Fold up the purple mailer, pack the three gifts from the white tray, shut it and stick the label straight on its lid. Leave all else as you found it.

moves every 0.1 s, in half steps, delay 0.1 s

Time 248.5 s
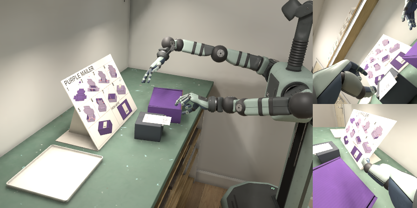C524 R513641637532581450406523477026t551572562i519597601m503624591r487613590e592611673 L534640554426567509566575492021t513484605i513437605m505464563r491466556e629602493

R505498503499498502500
R504496505499496504500i501503498e502494506
R504496507498494507500e507478509
R505494509499492511500e508474514
R503492512498490515500e510474514
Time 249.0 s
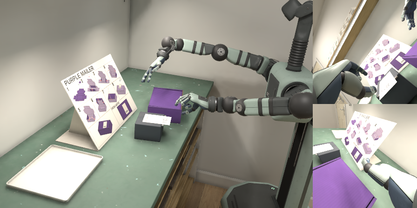C524 R513640638530582451406518472026t551572562i520597601m503624591r487613590e594607675 L534640554426567509566575492021t513484605i513437605m505464563r491466556e629602493

R504492515498488517500e514468519
R507494517500486521500e517462524
R509494518501488525500e521460523
R514496521503488526500e523460525
R519498524506486528500e528458527
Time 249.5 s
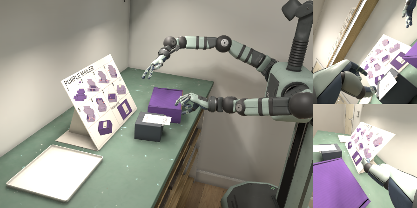C524 R514639642518587455408499461026t551572562i520597601m503624591r487613590e599595681 L534640554426567509566575492021t513484605i513437605m505464563r491466556e629602493

R523502523508486529500t499500500e531458529
R529504521512488528500e533460528
R534508520514488527500e537462529
R538510518516488527500e537466527
R542510516518488526500e536468525
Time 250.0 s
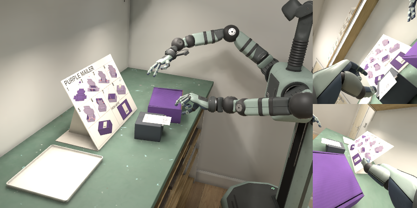C524 R520641648501593465415482450027t550571562i520597601m503624591r487613590e610583690 L534639554426567509566575492021t513484605i513437605m505464563r491466556e629602494

R543512513517488524500e535472523
R544512511518488522500e533478522
R542512509517488518500e530482519
R539510506515490517500e525486514
R533508506514492513500t499500499e520488511
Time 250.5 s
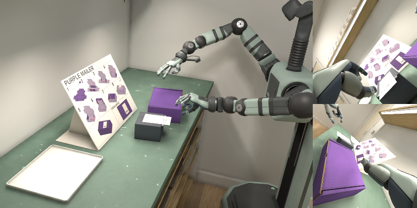C524 R530644651483597480426474437027t550571562i520597601m503624591r487613590e620576695 L534639554426567509566575492021t513484605i513437605m505464563r491466556e629602494

R528506503511494509500e515492508
R519504501506496507500e508496506
Rt499500500e502500501
R502498501502498499500t499500500
R502498501
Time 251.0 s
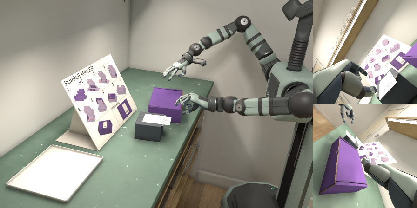C524 R535646652478596486431474432027t549572562i520598600m503624591r487613590e623574697 L534640554426567509566575492021t513484605i513437605m505464563r491466556e629602494

R502498501500500500500
Rt501500500
Rt502500501 L501508504501502504500t500496500i500502500
R502500499i500503498 L497528505501502512500e473544499
R502500499 L495544504503500520500t501485496i501514497m500500498r500500498e452566505
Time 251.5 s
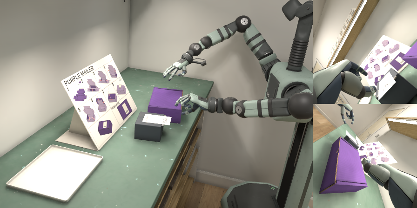C524 R535646652478596486431474432027t550571562i520598600m503624591r487613590e623574697 L534643555422562510562578492017t513481605i513439605m505464563r491466555e626606493

Rt501500500 L492552500503500524500t500498500i500502500m500500499r501500500e438574517
L487556499503500526500t500494499i500505499e430576532
L484548500503500524500t499506501i499496501m500500501r500500501
L478530504502500514500t500504501
L473512507502500506500
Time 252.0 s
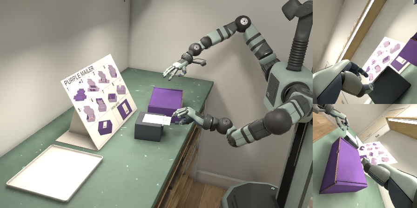C524 R535646652478596486431474432027t551572562i520598600m503624591r487613590e623574697 L528655555413548511547588494013t513479604i513442605m505464562r492466555e612622500

L469506507
L472502504
hold
hold
L502498501
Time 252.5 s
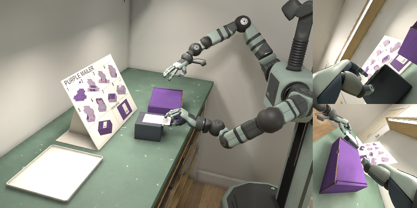C524 R535646652478596486431474432027t551572562i520598600m503624591r487613590e623574697 L524655556413547512547588494015t513480605i513442605m505464562r491466555e609622503

hold
Lt500495500i500502501
Lt500493500i500504501
Li500505500
Lt500495500i501507500
Lt500495500i501507500
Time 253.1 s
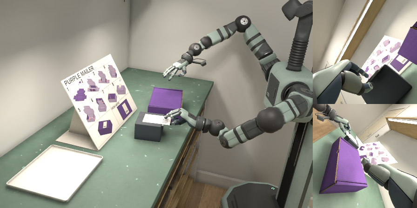C524 R535646652478596486431474432027t551571562i520598600m503624591r487613590e623574697 L523655556413547512547588494005t513473605i513447606m505464562r491466555e609622503

Lt500495500i501506500
Lt500495500i501507500
Lt500495500i501507500
Lt500495500i500506499
Lt500496498i500506498
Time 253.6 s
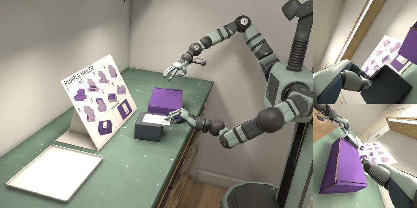C524 R535646652478596486431474432027t551571562i520598600m503624591r487613590e623574697 L523655556413547512547588494000t513467605i514454606m505464562r491466555e609622503

Lt500492496i501510496m500500498r500500498
Lt501489495i502513494m500500497
Lt501490496r500500497
Lt501491497i502512495m500500497
Ri500503498 Lr500500498
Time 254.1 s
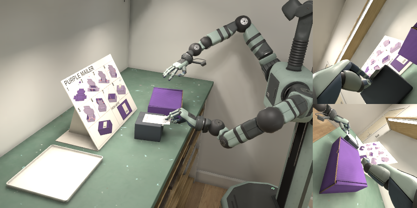C524 R535646652478596486431474432027t551571562i520598600m503624591r487613590e623574697 L523655556412547512547588494000t513465604i514455605m505464559r491466552e609622503

Lm500500497r500500498
hold
L506492500m500500497r500500498
Rt499500500 L510474499
L514454498i502513495m500500498r500499498
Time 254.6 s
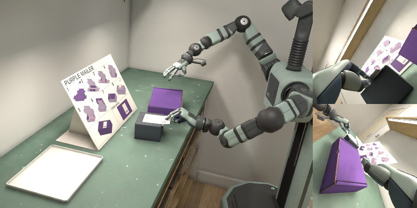C524 R535646652478597486431474432027t551571562i520598600m503624591r487613590e623574697 L524652556413547512547588494000t513465604i514457605m505463555r491466550e610620502

L516434500
L511424503
L505418509i502510496m500499499r500499498
L502428531498498501500
L499452565496496501500
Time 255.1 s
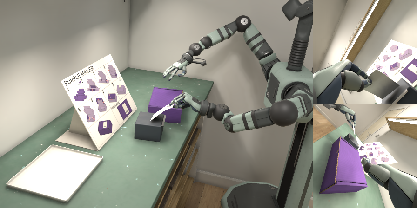C524 R535646652478596486431474432027t550571562i520598600m503624591r487613590e623574697 L526634559412547511547588494000t513465604i514457605m505463553r491464547e616610499

Rt499500500 L499470594496494501500
L500484604498494501500
L503490603500496500500
L507494602502496499500
Rt499500499 L511496599
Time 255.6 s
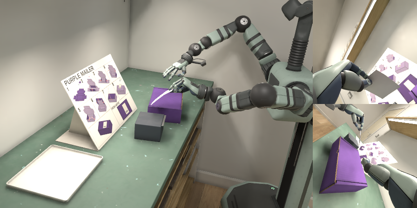C524 R535646652478596486431474432027t549571562i520598600m503624591r487613590e623574697 L525630586412547506547588495000t513465604i514457605m505462553r491464547e599603519

L511500599504498501500
L513506600506500500500
L514512598506502498500
Rt501500500 L516516597508502498500
Rt502500501 L516518595510502499500
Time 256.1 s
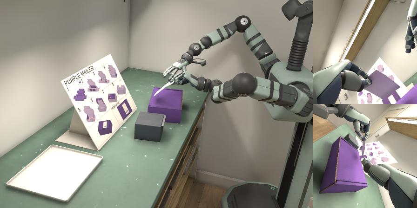C524 R535646652478596486431474432027t548571561i520599600m503624591r487613590e623574697 L528632613412547509548588500000t513465604i514457605m505462553r491464547e590605543

L515516577508502500500
L510506537504502501500
L504500505
L503498495
hold
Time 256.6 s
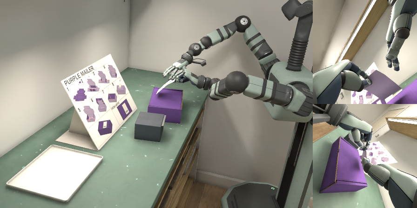C524 R535646652478596486431474432027t550571562i520599600m503624591r487613590e623574697 L530634624412547512547588503000t513465604i514457605m505462553r491464547e588607552

L501508498502496499500
Ri500503498 L499526498501488498500
L502540499501486498500
L510544497502488499500
L515540496
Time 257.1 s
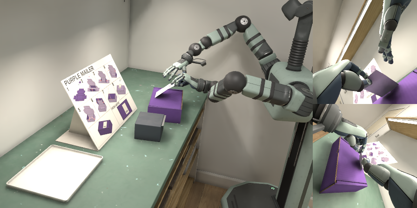C524 R535646653478596486431474432027t550571562i519599600m503624591r487613590e623574697 L531642623412548505548587508000t513465604i514457605m505462553r491464547e587609559

L520536497500496500500
L520534497e502504529
L515532496e501506525
L512522497e500506515
L508510498e502506506
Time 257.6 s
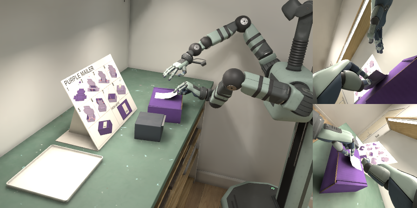C524 R535646653478596486431474432027t550571562i519599600m503624591r487613590e623574697 L534651623412548503548587509000t513465604i514457605m505462553r491464547e588609566

hold
hold
hold
hold
R493514475501494498500 L506498498500504500500
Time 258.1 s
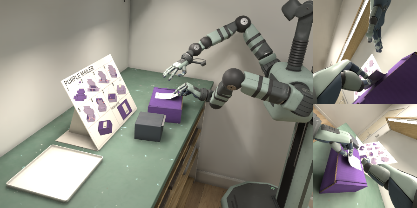C524 R535646652478596486431474432027t550571562i519599600m503624591r487613590e623574697 L535651623412548504548587509000t513465604i514457605m505462553r491464547e588609566

R485528452503490497500 L510498497500508500500t502491496m500500499
R478534444503488497500
R479534446503488497500
R485534452503490497500
R489534461504492499500
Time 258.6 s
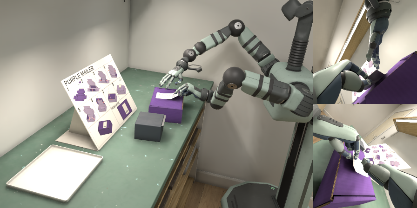C524 R530656638483598487438479424028t550571562i519599600m503624591r487613590e612580688 L535651623412548506548587507000t513465604i515457605m505462552r491464547e588607566

R493534475
R497534488
R501528496
R504528501i501503498
R502526501i503503498
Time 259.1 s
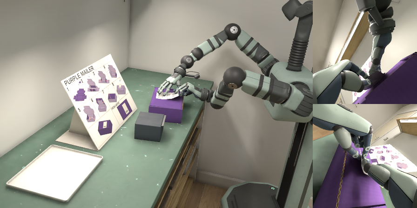C524 R529662636481597485440476424031t550571562i519606595m503624591r487613590e607584686 L536651623412548506548587507000t513465604i515457605m505462552r491464547e588607566

Ri504503498
Rt500500501i505503498
Rt498500500i505502498
Rt499499500i504502498
Ri502502498
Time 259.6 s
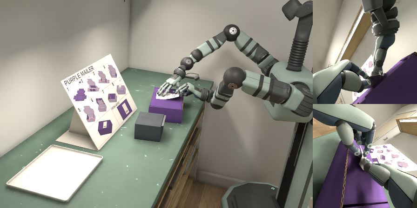C524 R529663636482597485439477424034t549572562i523612591m503624591r487613590e607585687 L536651623412548506548587507000t513466604i515457605m505462552r491464547e588607566

R505508496t501498501i501503498
Rt501498500i499503497 Li501508497
R503510497
R503510497t502500502i497498501m500500499r500498502
Ri496495504m501501498
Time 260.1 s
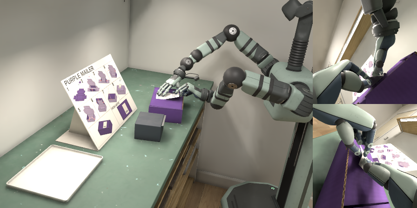C524 R528663636482597485439477424036t548571561i522615588m503625590r487614589e607585686 L536651623412548506548587507000t513466604i514458605m505462552r491464547e588607566

Ri496496504
Rt502500502i497498502m501498501r500498503
Rt503499502i499498502m500497503
Ri501498502 Lt501494498i500504498
Lt500501500i500501500
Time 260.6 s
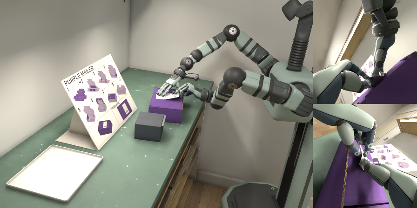C524 R528663636482597485439477424034t548572562i519613589m504623591r486614591e607585686 L536651623412548506548587507000t512467604i514458605m505462552r491464547e588607566

L502500499i500499500
hold
Rt501499501i502502498m499498502r500502498 Lt501500500i500498500
Rt501498501i503502498m498497503 Lt501500500i500498500
Rt503497501i504502498m498496504r501502497 Lt501504499i499494500
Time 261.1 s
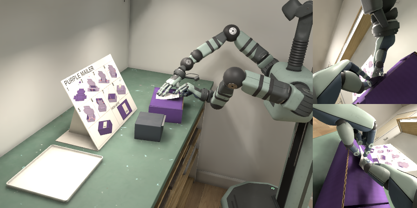C524 R528664636482597485439477424036t549571563i522615587m503624591r486616589e607585686 L536651623412548506548587507000t511470604i514456605m505462552r491464547e588607566

Rt504496501i503502498r501502497 Lt502507499i499491500m500500502r500501504
Ri502502498m499494505r501502497 Lt502507500m500501506
Rt502497500i499501499r500498501 Lt502506500i499495501m500501504r500501505
Rt498503499i497497503r500496504 Lm500500506r500501505
Rt494505500m500495504 L504500499m500500504r500501504
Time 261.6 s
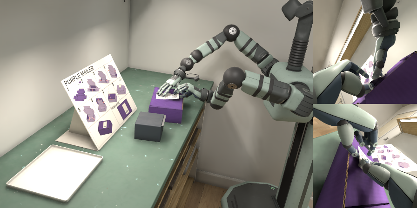C524 R529664636482597485440477424039t552568564i522617586m503624591r487615588e607585686 L535651623412548506548587508009t512476604i513447605m505463558r492466553e588607566

Rt496504500 L506500500t501504501m500500504
Rt500502500i499497503m500496504r499497503 L514500498r500500501
Rt503500500i499496504r499496504 L520502499t501503501m500500502r500500501
Rr498495504 L522502498
Rt502499500i499498502r498498502 L531500498
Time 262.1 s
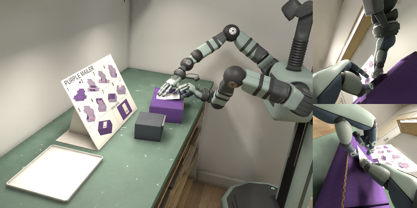C524 R529663635481597485440477423034t550572564i522614589m504623592r487613590e607585686 L537651622412547506548588508008t514476604i513447606m505464562r492466555e589605567

Rt502500500i498501499r497501499 L543498497
Ri498502497m499496503r497502498 L543496497
Ri498502498r498502497 Lt499503500
Ri498502498r500502497
Ri499502498r502500500 Lt499502500
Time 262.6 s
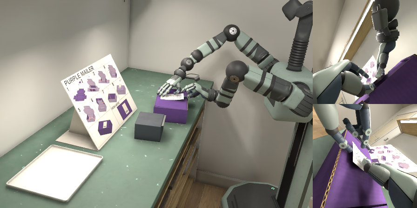C524 R529664636481597485440477423036t552572564i519617586m504624590r485616587e607585686 L544651622412548507548587508010t514478604i513447606m505464563r492466555e591602570

Rr502498502
Ri500501499 Lt498501501
Rr501497503
Rr502495504 L516498489499502496500t498501500
Rr502494505 L539492475496504487500
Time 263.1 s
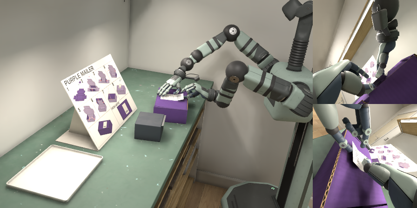C524 R529664636481597485440477423036t552572564i519618585m505624590r486615589e607585686 L545651621413549507549587507010t512478605i513447606m505464563r492466555e591601569

Rr502494505 L551490459494506479500t499500500
Rr501494505 L548494447490506472500t500499500e503482427
Rm499496504 L540500443489508468500t501497500e499500407
Rr500496503 L535504447489508468500
R510508497503506495500m499496504r500497502 L522522446491506475500
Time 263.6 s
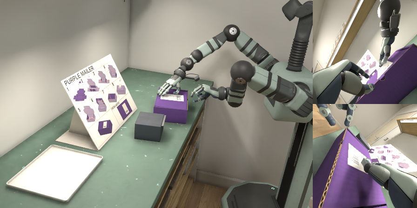C524 R529663635481597486439477424036t552572564i519618585m505623591r487614590e607585686 L558651607431572506572569495008t512476605i513447606m505464563r492466555e591598548

R520506488504516493500r499498501 L503554443497504488500
R528504482504522493500r500498501 L483564453
R533502478505524495500m500495504r501497502 L468546474
R540502479505522495500m501495504r503497503 L470524490
R547502481503520495500r504497503 L484508496
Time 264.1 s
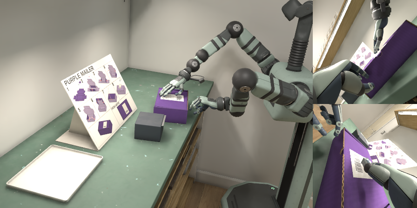C524 R536663631481598491425479437036t552572564i519618585m501623591r486614589e611578682 L552663599434575507574567494007t513475605i513447606m505464563r492466555e591602541

R552504484503518495500m500495504r504497503
R553504483503518495500r503496503 Li500499500
R552504484503518495500
R552504484503520495500m500496504r499497502e516478475
R553504483501520496500r497497502 Li500498500
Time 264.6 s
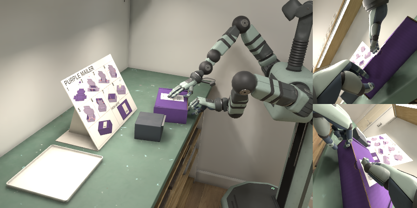C524 R548663627481598494415481450036t552572564i519618585m500623591r488613590e616571676 L552663599434574507574567494007t513475605i513448605m505464563r492466555e591602540

R552504486501518498500m500495504r496497502
R552504486503518497500r496498501
R552502484503520495500m500496504r498499501
R524494496501516496500m500496504r501500501
R474480518501510498500m500495504r505500500 L502500499i499497501
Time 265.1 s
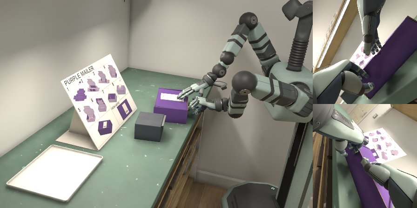C524 R558662624482598498408482466035t552572564i519618585m499620594r484613591e622565666 L552663598433574507574567494008t513475605i513447605m505463563r492466555e591602540

R432476531501506498500m499496503r504501499 Li499499501
R413486532499504498500r502501499
R422504526500504500500t500499500r499501499
R444522515 Li500500499
R482522503501500502500
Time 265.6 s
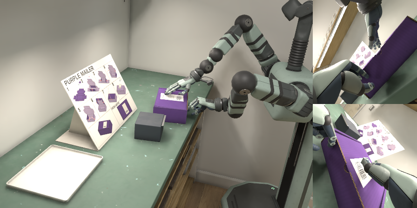C524 R539662630482598499407482469035t552571563i519618585m498621593r486614590e615571669 L552663598434574507574567494008t513475605i513447605m505463563r492466555e591602540

R525514499
R549510497t499500500m500497503
R559506496t499500499r501499501
R561504494r501498502
R561502494r501497503
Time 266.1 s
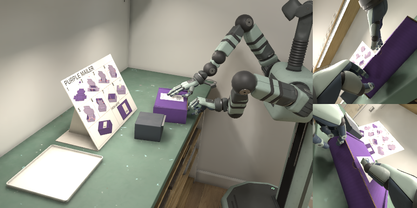C524 R549663629481598499407481469037t551571563i519618585m497624591r486614589e618568669 L552663599434574507574567494008t513475605i513447605m505463563r492466555e591602540

R561504494m501495504r501497503
R559504494m501496503r501497503
R549502497t499500500m501497503
R527502499m500498502r501499501
Rr500502498
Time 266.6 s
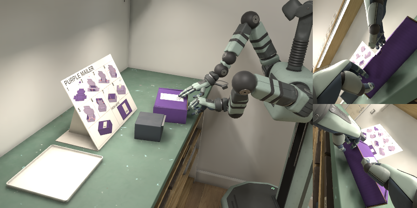C524 R561663628481598499407482469037t550571562i519618585m497623592r487613591e623564667 L552663598434574507574567494008t513475605i513447605m505463563r492466555e591602540

hold
Rr500502497
R507482502r499502498 L509480489
R509448510499500498500m500498502r500499501 L521444471
R505428519499498498500m500499501r500498502 L519420457500500500500
R496430530499494498500 L502420454
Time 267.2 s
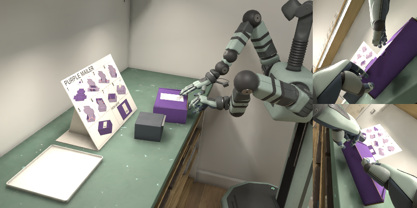C524 R562654630482598499407483469036t550571562i519618585m497621593r486615589e631560672 L555653593434575506574567494008t513475605i513447605m505463563r492466555e596600530

R487442535501494498500 L483430455e520594407
R484456533501494498500 L478444458e512600432
R487466528499494498500 L481454462e508584462
R489468528500496500500 L486456471e505578482
R490466530500496500500 L489460474e505582488
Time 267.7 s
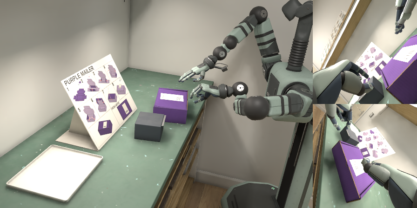C524 R558643638484599499408485464036t550571562i519618585m497621593r486614590e638559682 L551639583434575507575566494008t513475605i513447605m505463563r492466555e599623514

R483454538501494498500 L493476481e505558495
R481446545501492498500 L497492490
R488464530
R499488511500498500500
R502498501
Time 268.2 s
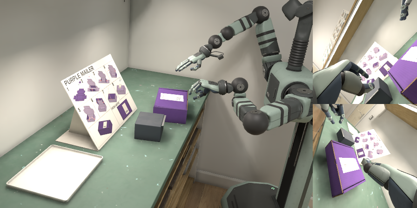C524 R554633646486599499410486459036t550571562i519618585m497621593r486614590e641560688 L549634580434575506575566494008t513475605i513447605m505463563r492466555e600630513

hold
hold
R502500499
hold
hold
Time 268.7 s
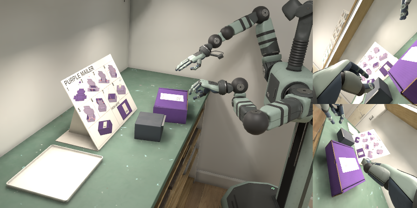C524 R554633646486599499410486459036t550571562i519618585m497621593r486614590e641560688 L549634580434575506574566494008t513475605i513447605m505463563r492466555e600630513

Rt501500500
hold
hold
hold
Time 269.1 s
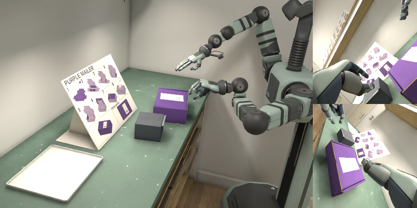C524 R554633646486599499410486459036t551571563i519618585m497621593r486614590e641560688 L549634580434575506574566494008t513475605i513447605m505463563r492466555e600630513

hold
hold
hold
hold
hold
hold
hold
hold
hold
hold
hold
hold
Rt501501500
hold
hold
hold
hold
hold
hold
hold
hold
hold
hold
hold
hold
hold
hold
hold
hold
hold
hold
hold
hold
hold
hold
Rt499500500
hold
hold
hold
hold
hold
hold
hold
hold
hold
hold
hold
hold
Rt500499500
hold
hold
Rt499500500
hold
hold
hold
Rt500499500
hold
Rt500500499
Rt500501500
hold
hold
Rt501500500
hold
hold
hold
hold
hold
hold
hold
hold
hold
hold
hold
hold
hold
hold
hold
hold
hold
hold
Rt499500500
hold
hold
hold
hold
hold
hold
hold
Rt499500500
hold
hold
hold
hold
hold
hold
hold
hold
Rt501500500
hold
hold
hold
Rt501500500
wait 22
Rt499500500
hold
hold
hold
hold
hold
hold
Rt499500500
hold
hold
hold
hold
hold
Rt500499500
hold
Rt501500500
done
